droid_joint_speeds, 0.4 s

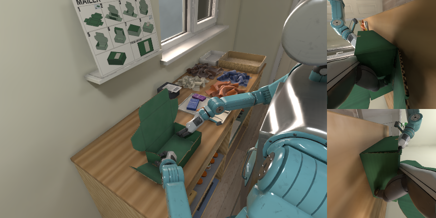R joints 28 43 -49 110 42 -33 -52, 490 -120 28, 68 3 -73, 3 100 8, 13, tips 16 37 124, 21 65 125, 4 65 125. L joints 19 35 -43 113 27 -34 -59, 485 97 29, 80 -1 -60, 0 100 -1, 0, tips 15 -39 124, 20 -52 125, 3 -51 124. Torso joints 305. Base. Camera 130 499 686, 49 -65 -58, -82 -57 -6

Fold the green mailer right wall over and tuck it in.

[-0.06, 0.02, -0.05, -0.08, -0.02, 0.21, -0.11, 1.00, -0.002, -0.003, 0.000, 0.000, 0.000, 0.000, 0.000, 0.000, 0.000, 0.01, -0.01, 0.00, -0.01, 0.00, -0.01, 0.00, 1.00, 0.000, 0.000, 0.000, 0.000, 0.000, 0.000, 0.000, 0.000, 0.000, -0.001, 0.000, 0.000, 0.000]
